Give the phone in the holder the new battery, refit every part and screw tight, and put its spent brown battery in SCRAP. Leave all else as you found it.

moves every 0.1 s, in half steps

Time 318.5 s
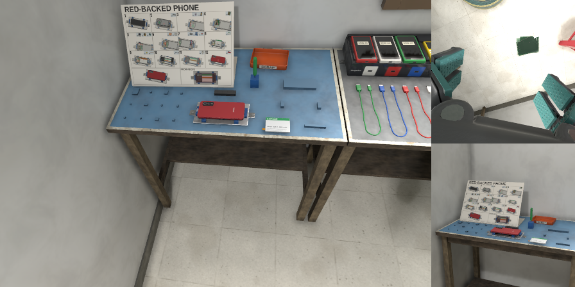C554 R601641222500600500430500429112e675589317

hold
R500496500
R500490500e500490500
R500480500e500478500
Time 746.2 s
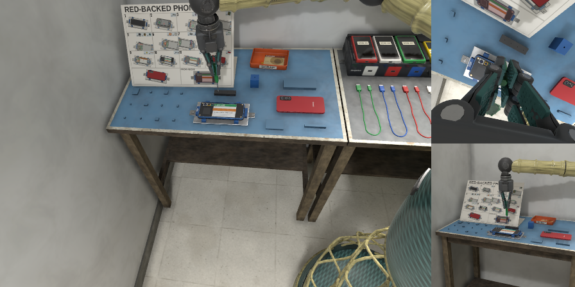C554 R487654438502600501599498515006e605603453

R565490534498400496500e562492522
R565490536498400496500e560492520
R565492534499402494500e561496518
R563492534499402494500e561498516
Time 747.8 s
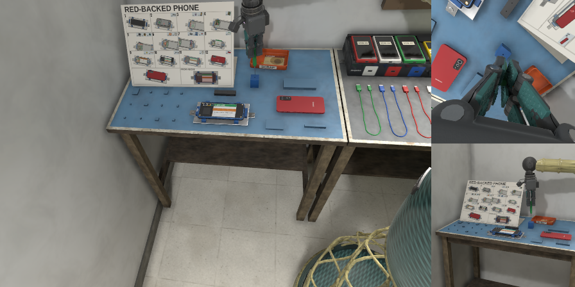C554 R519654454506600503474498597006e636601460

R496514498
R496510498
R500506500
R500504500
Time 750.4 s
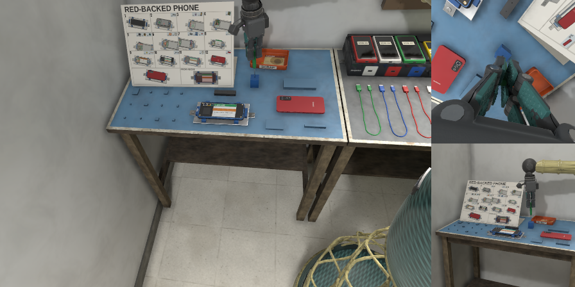C554 R519656454506600504474498597006e636602460

R500508500
R500510500
hold
R500512500
hold
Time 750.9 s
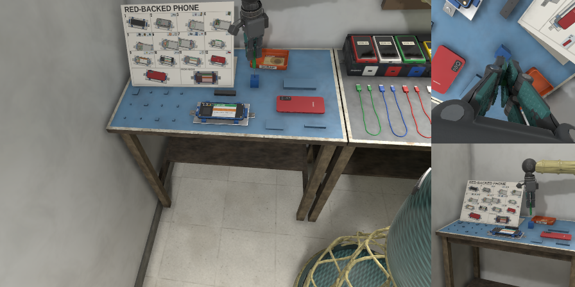C554 R519656454506600504474498597006e636601460

hold
R500504500
R500496498
hold
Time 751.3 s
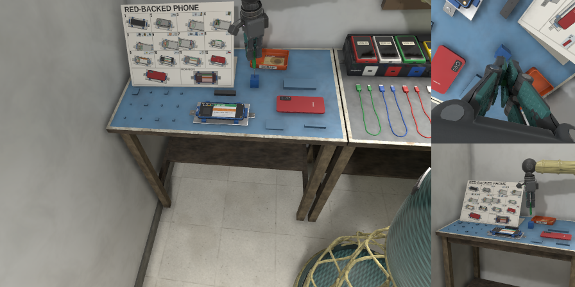C554 R519656454506600504474498597006e636601460

R500500498
R500504498
R500506500e500508500
R500506500e500510500
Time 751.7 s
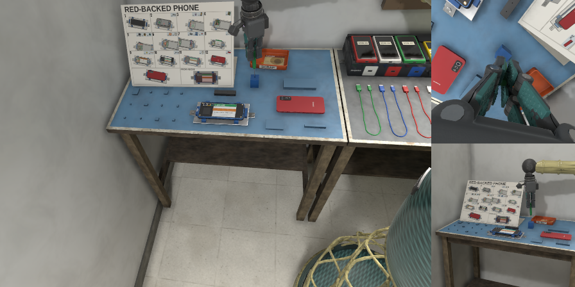C554 R519656454506600504474498597006e636602460

R500506498
hold
hold
hold
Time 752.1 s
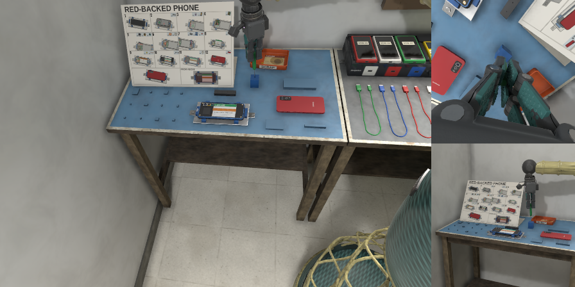C554 R519657454506600503474498597006e636603460

R500500500
hold
R502502500
R504504502
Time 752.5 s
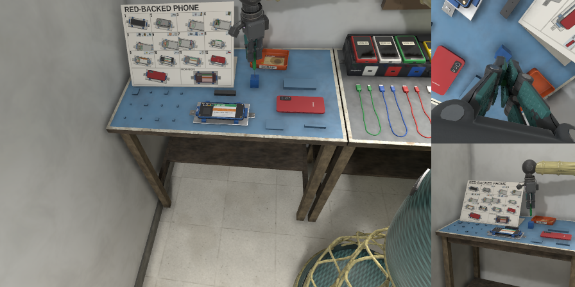C554 R519657454505600503474498597006e636603460

R504506502
R502508502
R502512500
R500512500
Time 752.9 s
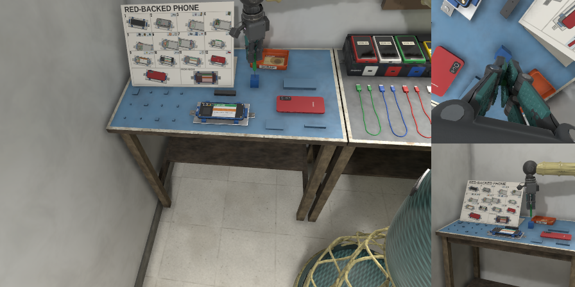C554 R519659454505600503474498597006e637604460

hold
hold
hold
R502504500500500502500
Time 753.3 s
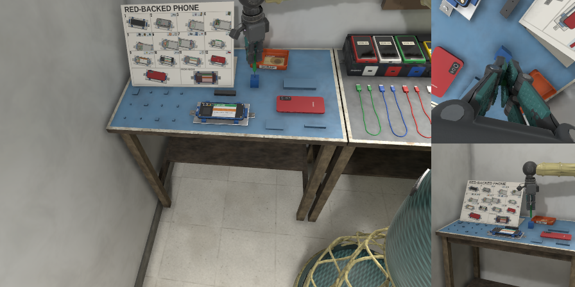C554 R519660454505600503474499597006e637604460

R504508502498500504500
R506512503495500506500
R504514502495500506500
R502516502
